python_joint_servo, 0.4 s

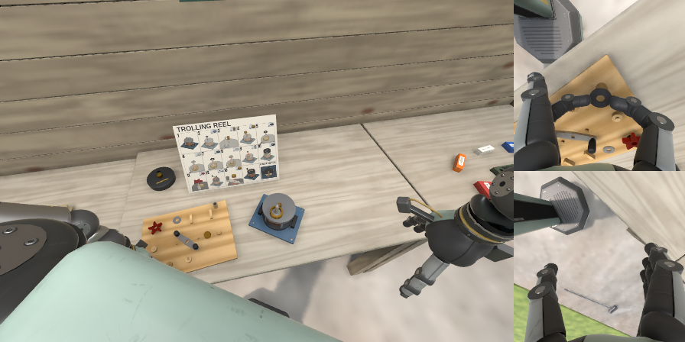R joints -40 129 53 143 -69 20 -169, 350 -234 1182, -1 0 -100, 97 -26 -1, 126, tips 0 -75 145, 23 74 147, 0 74 147, -23 74 147. L joints 62 100 -125 128 -31 -28 5, 157 429 877, 0 -2 -100, 9 100 -2, 24, tips 0 23 128, 23 -87 142, 0 -19 130, -23 -84 142. Torso joints 889. Base. Head 20 51. Camera 125 28 1610, 59 22 -78, 34 -94 0
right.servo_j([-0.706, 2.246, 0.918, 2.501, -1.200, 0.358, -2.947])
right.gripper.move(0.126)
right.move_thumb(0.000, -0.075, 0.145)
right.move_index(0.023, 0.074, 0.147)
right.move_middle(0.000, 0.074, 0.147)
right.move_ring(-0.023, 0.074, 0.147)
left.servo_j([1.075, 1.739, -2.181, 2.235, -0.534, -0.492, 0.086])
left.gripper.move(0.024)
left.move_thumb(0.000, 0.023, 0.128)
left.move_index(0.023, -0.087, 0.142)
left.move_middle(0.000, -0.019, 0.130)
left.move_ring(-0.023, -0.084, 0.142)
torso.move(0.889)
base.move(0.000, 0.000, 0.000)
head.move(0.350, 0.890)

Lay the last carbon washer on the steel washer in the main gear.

right.servo_j([-0.709, 2.249, 0.917, 2.495, -1.199, 0.358, -2.950])
left.servo_j([1.160, 1.683, -1.932, 2.440, -0.964, -0.516, 0.491])
left.gripper.move(0.010)
left.move_thumb(0.000, 0.022, 0.128)
left.move_index(0.023, -0.092, 0.138)
left.move_middle(0.000, -0.016, 0.128)
left.move_ring(-0.023, -0.083, 0.142)
head.move(0.348, 0.890)
